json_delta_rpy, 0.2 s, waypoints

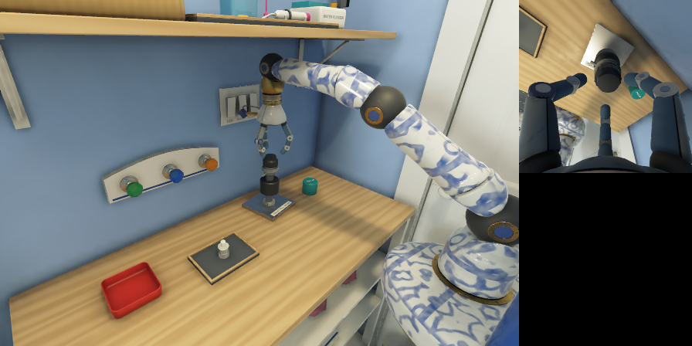R 608 219 223, 0 -2 -100, 32 -95 2, 62, tips 0 -39 146, 34 19 146, -34 19 146. Camera -77 687 552, 76 -47 -45, -52 -85 2

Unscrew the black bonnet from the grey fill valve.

{"arm": {"position": {"x": 1.1, "y": 0.3, "z": -2.5}, "rotation": {"roll": 0.4, "pitch": 0.1, "yaw": -0.4}, "thumb": {"thumb_x": 0.0, "thumb_y": -0.2, "thumb_z": 0.0}, "index": {"index_x": 0.3, "index_y": 0.1, "index_z": 0.1}, "middle": {"middle_x": -0.3, "middle_y": 0.2, "middle_z": 0.1}}}
